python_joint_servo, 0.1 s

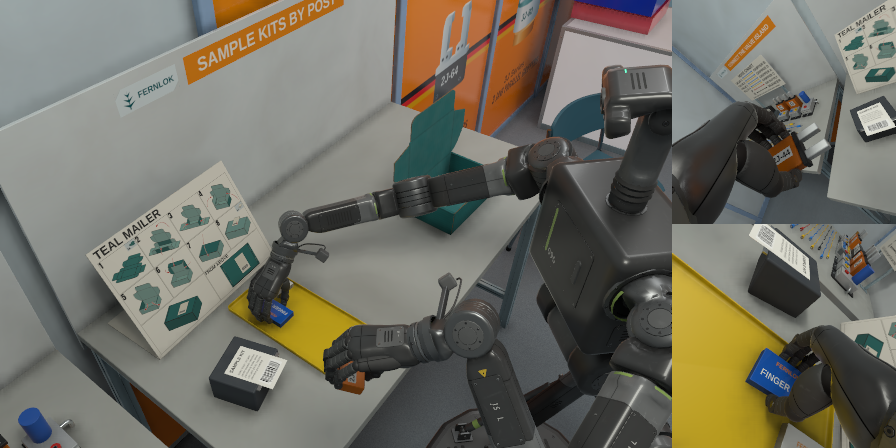R joints 58 24 -47 43 79 -57 -50, 638 -223 20, 2 3 -100, 66 75 4, 45, tips 15 17 124, 21 77 125, 4 77 125, -13 76 122, -27 74 109. L joints 57 40 -29 123 41 -91 36, 500 186 342, 37 -7 -93, -91 19 -37, 39, tips 15 -19 124, 21 -73 126, 4 -73 126, -13 -73 122, -27 -69 109. Torso joints 370. Base. Camera 568 715 1125, -7 -75 -66, -99 11 -2
right.servo_j([1.004, 0.427, -0.812, 0.746, 1.384, -1.001, -0.876])
right.gripper.move(0.045)
right.move_thumb(0.015, 0.017, 0.124)
right.move_index(0.021, 0.077, 0.125)
right.move_middle(0.004, 0.077, 0.125)
right.move_ring(-0.013, 0.076, 0.122)
right.move_little(-0.027, 0.074, 0.109)
left.servo_j([0.989, 0.707, -0.500, 2.154, 0.721, -1.588, 0.632])
left.gripper.move(0.039)
left.move_thumb(0.015, -0.019, 0.124)
left.move_index(0.021, -0.073, 0.126)
left.move_middle(0.004, -0.073, 0.126)
left.move_ring(-0.013, -0.073, 0.122)
left.move_little(-0.027, -0.069, 0.109)
torso.move(0.370)
base.move(0.000, 0.000, 0.000)

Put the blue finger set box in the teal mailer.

right.servo_j([1.002, 0.427, -0.811, 0.746, 1.385, -0.998, -0.878])
right.gripper.move(0.030)
right.move_thumb(0.016, 0.037, 0.120)
right.move_index(0.021, 0.064, 0.123)
right.move_middle(0.004, 0.072, 0.124)
right.move_ring(-0.013, 0.073, 0.122)
right.move_little(-0.027, 0.073, 0.109)
left.servo_j([0.990, 0.706, -0.500, 2.154, 0.721, -1.588, 0.631])
left.gripper.move(0.025)
left.move_thumb(0.015, -0.030, 0.122)
left.move_index(0.021, -0.065, 0.124)
left.move_middle(0.004, -0.069, 0.125)
left.move_ring(-0.013, -0.071, 0.121)
left.move_little(-0.027, -0.068, 0.109)
